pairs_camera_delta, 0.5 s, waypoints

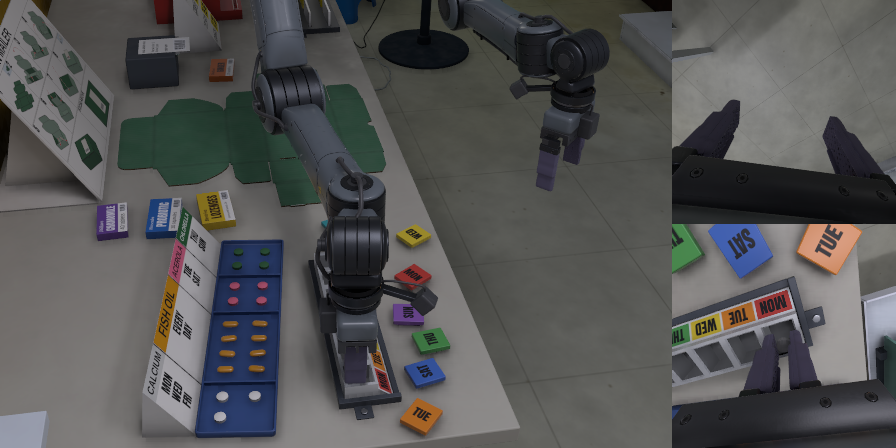R 26 194 1135, 0 81 59, 3 59 -81, 15. L 379 -94 1428, 0 81 59, 61 -47 64, 94. Base. Camera 1669, 0 -81 -59

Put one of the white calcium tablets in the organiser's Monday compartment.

R: position x=-1 y=+0 z=+0 grip=+15 | L: position x=+0 y=+0 z=+0 | base forward=+0 left=+0 turn_left=+0.0
